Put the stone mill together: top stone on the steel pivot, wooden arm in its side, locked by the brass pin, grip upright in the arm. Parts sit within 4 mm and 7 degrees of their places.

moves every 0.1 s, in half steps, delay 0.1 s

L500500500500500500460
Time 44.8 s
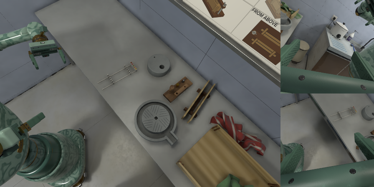C567 R412639282511573567589462527110e436624184 L403669356551506414421466450110e307668375

R503502494500502502500 L510500502504498503460
R510504487499506504500 L524500504507496505460
R522508473499512508500 L545500507513492510460
R535514457498518512500 L569502511520488515463
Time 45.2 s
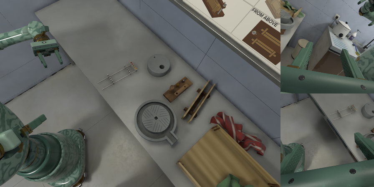C567 R415640279511574567591465523110e435625180 L408669357553513416424465446031e311667378

R547518444496524516500 L585504513525484520500
R554522437495528519500 L591502516527482520500
R557522434495528519500 L592502518527482520500
R557524432495530519500 L592502518527480522500
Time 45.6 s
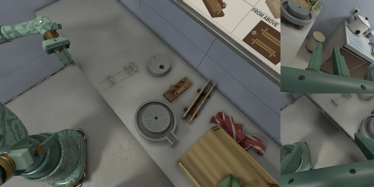C567 R426645266514577562597478506110e428629166 L427670360558536427436466432022e324659390

R552524435495528519500 L591502516527480520500
R549520441495526517500 L583502515526484518500
R545518446496524516500 L577500516524484518500e576440530
R537516453496520514500 L570500519522484515500e575474511
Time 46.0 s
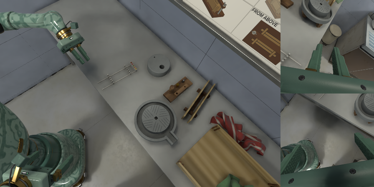C567 R437649253514581556599492486110e421631155 L445670363559557443449471419022e341645399

R533514458496518512500 L566500518520484515500e575498499
R527510466497516510500 L570500519522484517500e587514489
R522508473499512508500 L580500518525484520500
R515506482499508506500 L588500519527482520500
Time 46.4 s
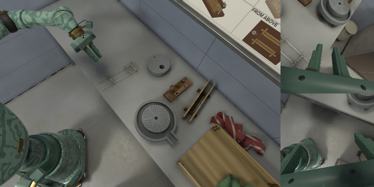C567 R443652246514583553597499475110e417631151 L461671368556573459462479410022e360647397

L592498520529482521500
L586498517527482520500
L582496517527482520500
L571496515524484518500
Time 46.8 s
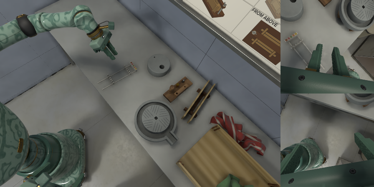C567 R444652245514584553596500474110e417631151 L480671372547586481476492403022e384643389

L553496510518488513500
L532498505513494508500
L512498502
hold
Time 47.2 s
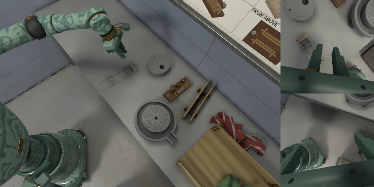C567 R444652245514584553596500474110e417631151 L487670374541591492481500402022e394638383

hold
hold
R500502500 L500502500
R500512500e502514500 L500512500e502508502
R500526500e506530501 L500526500e501518508
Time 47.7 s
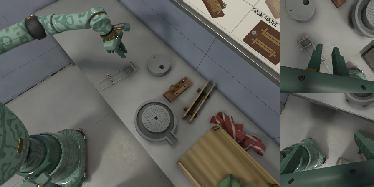C567 R444653245514584553596500474110e417632151 L488671374542591492481500402022e394639383

R502538500e508542499 L502540500e502528512
R502548500e508548499 L502550500e502536512
R500554500e507550497 L500554500500498502500e500540512
R498550500e507548497 L498550500e502540510
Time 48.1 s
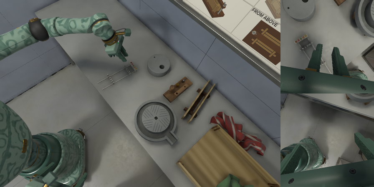C567 R445662245514584553596500474110e418642150 L488681374541591492482500402022e395646385

R498544500500500502500e508546499 L498544500500500500500e500540512
R500540500e510542500 L500540500e500538510
R500540500e510542500 L500540500e502538510
R500540500e510544498 L500538500e502538510
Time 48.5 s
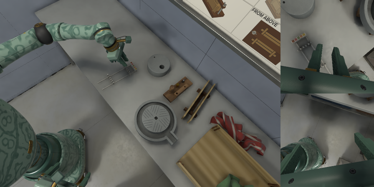C567 R445672245513584553596501474110e420652150 L488691374541591492482500402022e395655388

R498540500e510544498 L498538500e502540510
R498540500e510544498 L498540500e500540510
R498538500e510544500 L498538500e502538510
R498534500e510542500 L500534500e502536510
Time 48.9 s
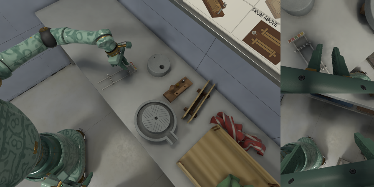C567 R445681245513584553596501474110e422662150 L488700374541591492482500402022e395663390

R498532500500500498500e512540500 L498530500e502534512
R498526500e516538500 L498522500e502532512
R496512499e510522502 L498510500500500498500
hold
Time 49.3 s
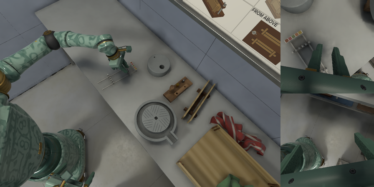C567 R444688245514584553596500474110e425669150 L488706374541591492482500402022e395670393

hold
hold
hold
hold
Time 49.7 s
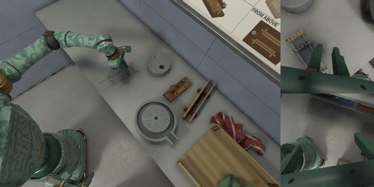C567 R444688245514584553596500474110e425669150 L488705374542591493482500402022e395670393

L498498500 B501502498
B503507494
B507514488
B510522481
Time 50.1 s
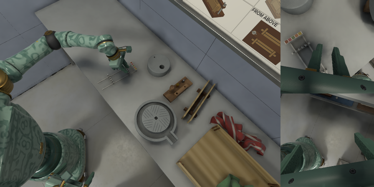C567 R444688245515584553596500472110e424669151 L489705374542591492481500402022e398669395

B514529474
B517535468
B520540463
B523545459
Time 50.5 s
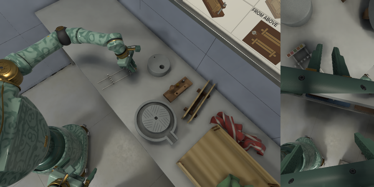C567 R447688251519584551593500464110e418669160 L503705375541591489473500404022e416670404

B524549457
B525552454
B526552453
B527552453
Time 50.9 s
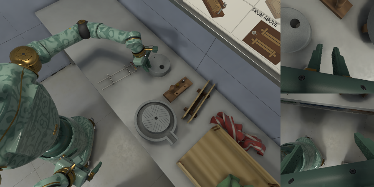C567 R453688259526584548588500452110e412669173 L525705375539591483460500408022e443669415

L500500498 B526550454
B525549456
B522545460
B520540464
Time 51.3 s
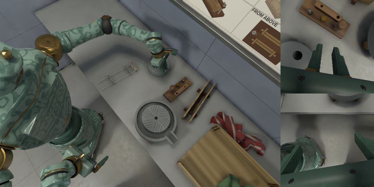C567 R461688267532584544581500441110e408669186 L547706371536591478448500414022e471670422

B517535468
B514530473
B511523480
B508516486
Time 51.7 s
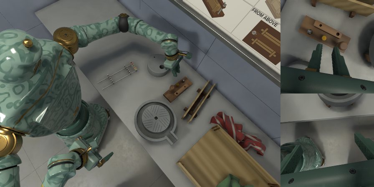C567 R466688271536584541575500434110e406669194 L561706367534591475441500420022e488670425

B503507494
hold
hold
hold
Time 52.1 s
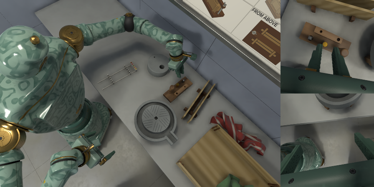C567 R466688271537584540574500432110e406669196 L564705366534591474439500421022e490670425

hold
hold
hold
L503508507
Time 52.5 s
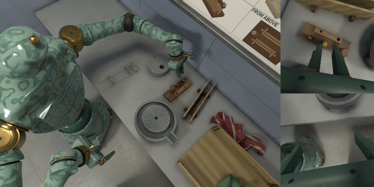C567 R466688271537584540574500433110e406669196 L564705366534591474439500421022e490670425

L510522514
L518542525
L525558534
L528566539
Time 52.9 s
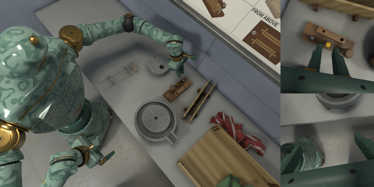C567 R466688271537584540574500433110e406669196 L567712370534591474439500421022e489673425

L529562537500498500500
L522548530
L513528518
L505512509
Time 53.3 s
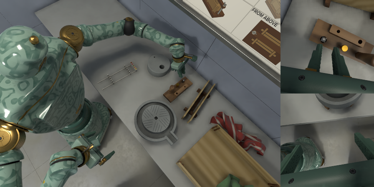C567 R467688271537584540574500433110e406669196 L573724377533591475440500420022e489676424

hold
hold
L500498500
hold
L507504495
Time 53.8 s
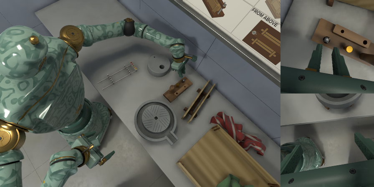C567 R466688271537584540574500433110e406669196 L573725378534591475440500420022e489677424

L514512490
L521526485
L523536481
L516540486
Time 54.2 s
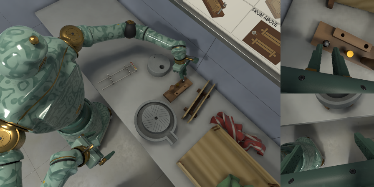C567 R466688271537584540574500433110e406669196 L577729375534591475440500420022e492679417

L507538493
L502528500
L500516500
hold
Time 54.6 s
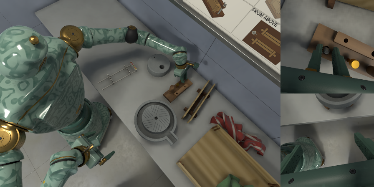C567 R466688271537584540574500433110e406669196 L579737374534591475440500420022e493682415

hold
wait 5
L500498502
hold
hold
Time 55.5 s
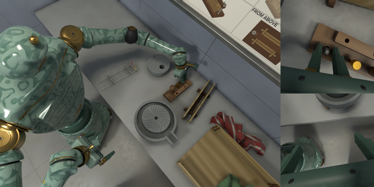C567 R466688271537584540574500433110e406669196 L579737374534591475440500420022e493682415

L498498500
L498498500500500500478
hold
hold
hold
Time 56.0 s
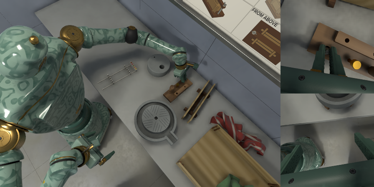C567 R466688271537584540574500433110e406669196 L578737374534591475440500420011e492682415

L500496500
L500490500
L498474500
L498458500
L495442495
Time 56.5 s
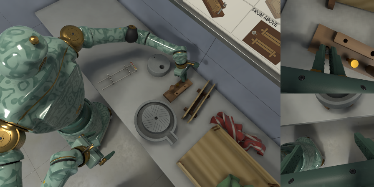C567 R467688271537584540574500433110e406669196 L578732374534591475440500420011e493679416

L486430484
L472424469
L458424455
L448430444
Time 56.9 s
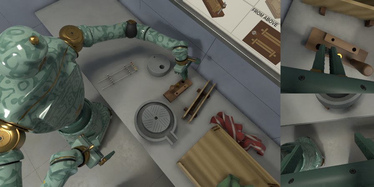C567 R466688271537584540574500433110e406669196 L573717368534591475440500420011e493673420

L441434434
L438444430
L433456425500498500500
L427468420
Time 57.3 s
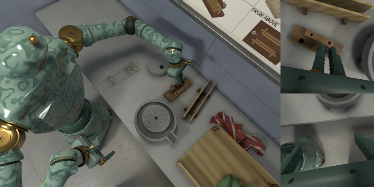C567 R466688271537584540574500433110e406669196 L560705353535590475441501419011e493669420

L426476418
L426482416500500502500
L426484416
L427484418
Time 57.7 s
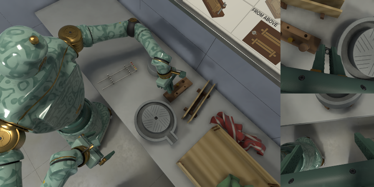C567 R467688271537584540574500433110e406669196 L544701335534591476441500419000e497668413

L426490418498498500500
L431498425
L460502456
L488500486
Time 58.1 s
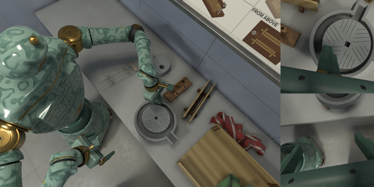C567 R466688271537584540574500433110e406669196 L531700320535590475442500419000e500668403

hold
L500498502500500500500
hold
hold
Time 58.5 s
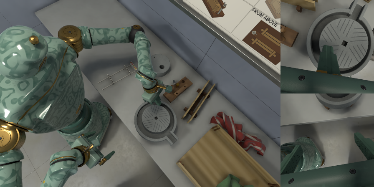C567 R466688271537584540574500433110e406669196 L531700320535590475442500418000e500668403

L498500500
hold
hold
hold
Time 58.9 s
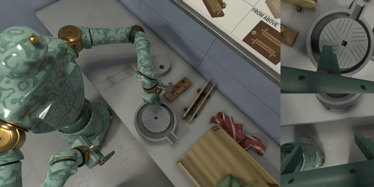C567 R466688271537584540574500433110e406669196 L531700320535590475442500418000e500668403

L500500502500500500522
L501500506500496502500
L504502513499490506500
L507506523500482512500
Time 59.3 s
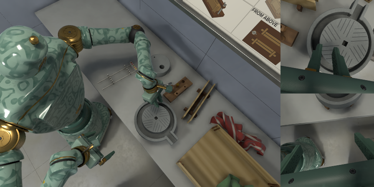C567 R466688271537584540574500433110e406669196 L531700321534591476445499417022e500668403

L511510534500474516500
L512510540499470518500
L512512542501468520500
L512512540501468520500
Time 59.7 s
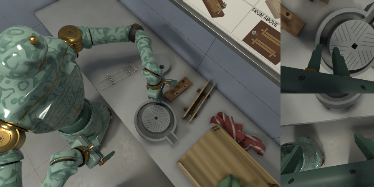C567 R466688271537584540574500433110e406669196 L534703329526595482464492407022e499668406

L512512542501468520500
L512512542501468518500
L512512542501468518500
L512510542499466520500
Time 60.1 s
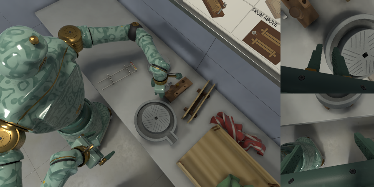C567 R466688271537584540574500433110e406669196 L537706338515598488489489401022e498669409

L514510541499466520500
L512512540501468520500
L512512540501468520500
L512510540501468520500
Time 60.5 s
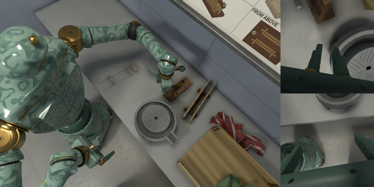C567 R466688271537584540574500433110e406669196 L540708347502599489516489402022e497669411

L512510540501468520500
L512510540499468520500
L510510538499468520500
L512510538501468520500
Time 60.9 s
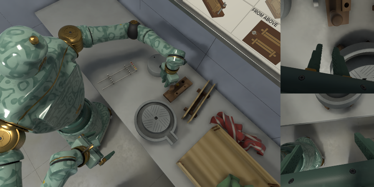C567 R466688271537584540574500433110e406669196 L542711356490599487541493409022e497669412

L512514538501468518500
L519522537500474516500
L523532536500480512500
L530544531501488506500
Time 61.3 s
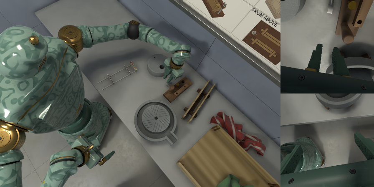C567 R466688271537584540574500433110e406669196 L546716364480597484559499419022e497670412

L536554530502496502500
L538558528
L535554525500500500500
L526540518
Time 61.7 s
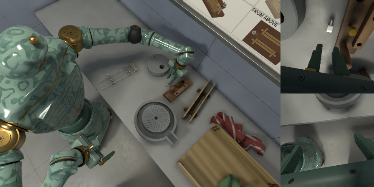C567 R467688271537584540574500433110e406669196 L554727370478596484561500420022e499673405

L517524511
L509512505
hold
hold
